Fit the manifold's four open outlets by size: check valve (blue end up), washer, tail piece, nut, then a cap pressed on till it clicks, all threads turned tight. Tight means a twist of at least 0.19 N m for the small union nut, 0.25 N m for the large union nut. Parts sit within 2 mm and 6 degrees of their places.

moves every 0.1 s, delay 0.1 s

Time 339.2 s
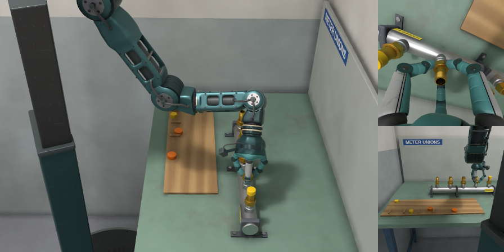C537 R549761530500600500512500599026t500478651i518511652m482511652e487705560

R499500500500445500500t500498500i501501500m498501500
R500500499500442499500t500498500i502501500m498501500
R500500499500444499500i498499500m501499500
R500500499500459499500t500505499i493496497m507496498
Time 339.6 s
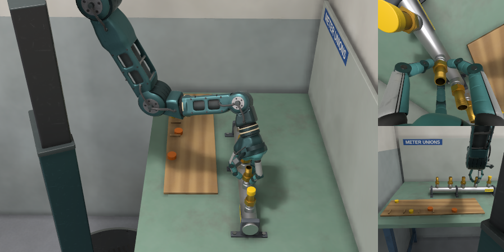C537 R549762530499600501444499583032t500474652i520512652m479512652e476711560

R500500500499480499500t500508498i488493495m511493496
R500500500500512500500t500508498i487493494m512493495
R500500500500541500500t500504499i492495497m507496497
R501500500500556500500
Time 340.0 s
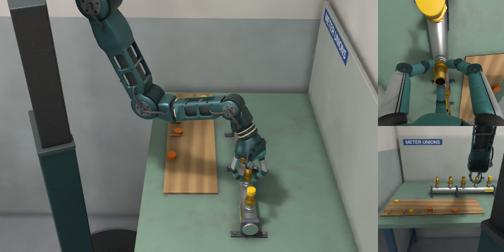C537 R549762530500600500422500563026t500477651i518510652m482510652e473712560

R501500500500559501500i492495496
R500500500500559501500t500505498i490494495m508495496
R500500500499552500500t500504498i492496496m507496497
R500499499499518500500t500501499i498499499m502499499
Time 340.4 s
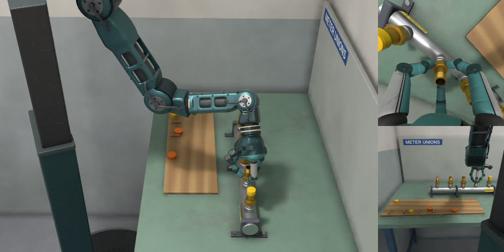C537 R549762530500600501493499600026t500477651i518510652m482511652e483707560

R500499499500480500500t500499500i501500500m499500500
R499500500501454500500t500498500i501501500m499501500
R499500500500444500500t500497501i501501500m498501500
R499500500500442500500t500497500i502501500m498501500
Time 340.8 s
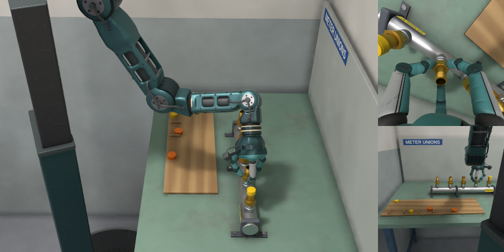C537 R549762530500600501482499598029t500476651i519511652m481511652e482708561

R500500500500445499500t500500501i498499500
R501500499500459499500t500501500i497498499m503499499
R501500499500479499500t500505499i493496497m507496498
R500500500500512500500t500508497i489494495m511493495
